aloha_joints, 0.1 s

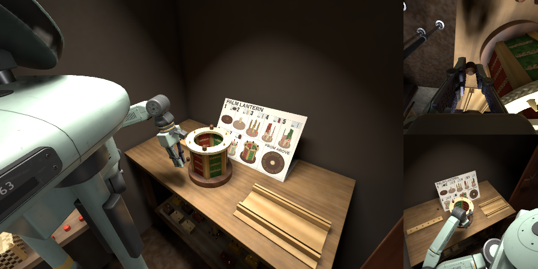R joints -50 85 65 140 69 95 18, 483 -141 147, -9 -24 -97, 94 -35 0, 17. Torso joints 612. Base. Camera -72 -377 631, 83 21 -52, 20 -98 -7
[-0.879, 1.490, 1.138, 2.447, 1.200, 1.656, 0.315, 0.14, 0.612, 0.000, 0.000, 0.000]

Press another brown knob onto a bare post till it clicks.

[-0.840, 1.572, 1.012, 2.363, 1.064, 1.698, 0.299, 0.00, 0.612, 0.000, 0.000, 0.000]
